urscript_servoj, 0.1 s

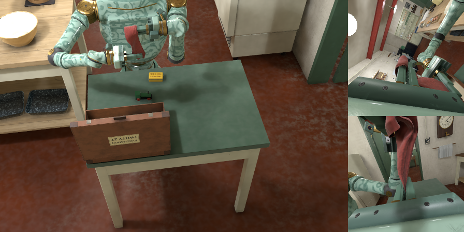R joints 81 36 -57 102 -56 45 -64, 510 14 358, -1 100 0, 100 1 0, 4. L joints 76 -8 0 98 118 -112 -61, 499 -8 488, 0 -100 -1, -19 1 -98, 4. Torso joints 253. Base. Camera 1883 31 1542, -64 6 -77, 12 99 -2
servoj([1.4080, 0.6304, -0.9882, 1.7779, -0.9852, 0.7897, -1.1093]) # right
rq_move(246) # right
servoj([1.3247, -0.1410, 0.0021, 1.7063, 2.0639, -1.9477, -1.0626]) # left
rq_move(246) # left
set_torso([0.253])
set_base([0.000, 0.000, 0.0000])

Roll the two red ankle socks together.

servoj([1.4243, 0.6290, -0.9887, 1.7764, -0.9870, 0.7897, -1.0924]) # right
rq_move(255) # right
servoj([1.3258, -0.1754, 0.0315, 1.7057, 2.0565, -1.9939, -1.3556]) # left
rq_move(255) # left
